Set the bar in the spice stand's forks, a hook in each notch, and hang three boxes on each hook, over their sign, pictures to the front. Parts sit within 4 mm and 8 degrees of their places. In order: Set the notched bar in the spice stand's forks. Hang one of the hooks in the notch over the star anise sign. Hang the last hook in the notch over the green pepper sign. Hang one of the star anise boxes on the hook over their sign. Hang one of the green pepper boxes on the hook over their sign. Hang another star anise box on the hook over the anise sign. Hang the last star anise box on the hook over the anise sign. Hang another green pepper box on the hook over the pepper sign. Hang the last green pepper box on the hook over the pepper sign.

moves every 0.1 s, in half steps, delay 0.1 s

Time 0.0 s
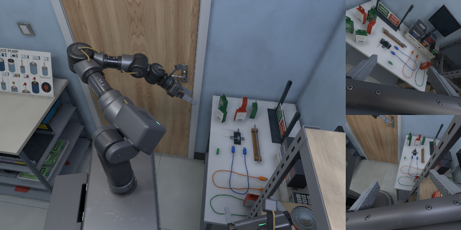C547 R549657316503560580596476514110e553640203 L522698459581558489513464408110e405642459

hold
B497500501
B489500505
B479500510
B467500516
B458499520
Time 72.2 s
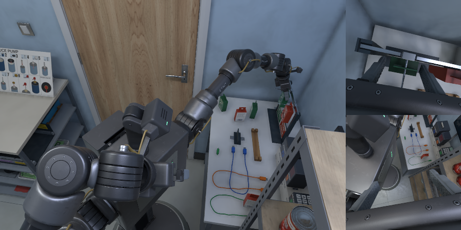C547 R492633325528583548596477484110e431618260 L661738510540591494485500401074e574659481

L484484502500502500500
L468468505500504500500
L456460506500508497500
L452462504500512497500
L459472503500514497500
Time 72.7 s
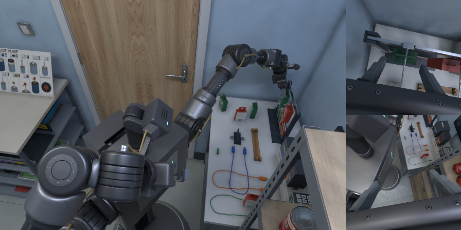C547 R493633325528583548596477484110e431618260 L655732510541591492481500402074e569654483

L465478503499516499500
L459482500498524496500
L445480500497532494500
L433484498496538493500
L431492495496540493500
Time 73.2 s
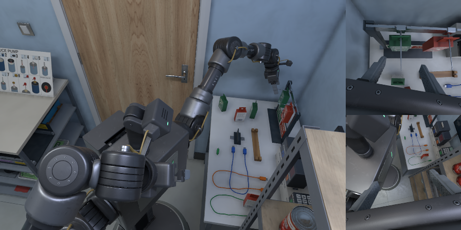C547 R493633325528583548596477484110e431618260 L641726511542589481458500409074e555647488

L435502494496542493500
L440510493496542493500
L445518492494542495500
L445522492494540495500
L445526492494540495500
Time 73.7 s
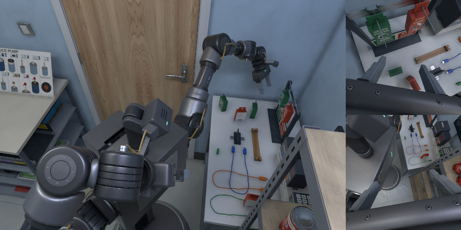C547 R493633325528583548596477484110e431618260 L627729509538586465432500427074e547647492

L446528490493540496500
L449534490493542496500
L452538490493542496500
L454544490491542497500
L456546492491540497500
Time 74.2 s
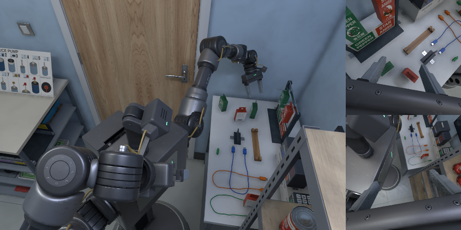C547 R492633325528583548596477484110e431618260 L613738506524581447409500459074e545655497

L459550491491540497500
L462550491491538497500
L469544493493530499500
L480534495497522500500
L484534496497520500500
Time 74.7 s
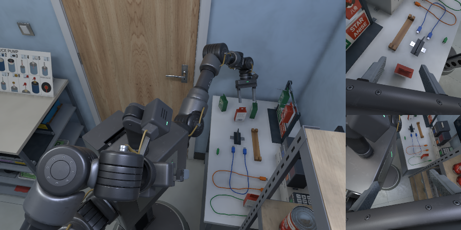C547 R493633325528583548596477484110e431618260 L605748505510577437401500484074e548663499

L484538496497520500500
L486540495496518502500
L490536499497516500500
L496524499497510500500
hold
